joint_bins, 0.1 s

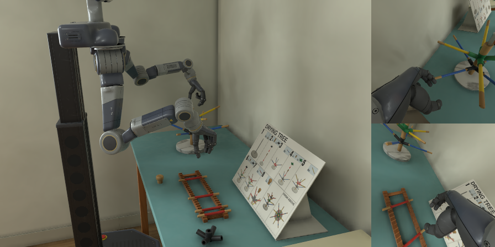R joints 79 15 -55 104 43 -89 -54, 421 -287 181, 3 -4 -100, 77 64 0, 43, tips 15 18 124, 23 76 126, 6 75 125, -10 40 66, -21 39 60. L joints 56 58 -53 51 73 -86 -39, 522 395 203, -31 -19 -93, -86 48 19, 43, tips 15 -18 125, 24 -76 125, 6 -76 125, -10 -40 66, -21 -39 60. Torso joints 690. Base. Camera 158 -1484 718, 15 94 -32, 99 -17 -3

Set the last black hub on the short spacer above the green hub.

136 128 135 126 129 125 123 114 128 128 128 128 128 128 128 128 128 128 128 128 128 128 128 128 128 128 128 128 128 128 114 128 128 128 128 128 128 128 128 128 128 128 128 128 128 128 128 128 128 128
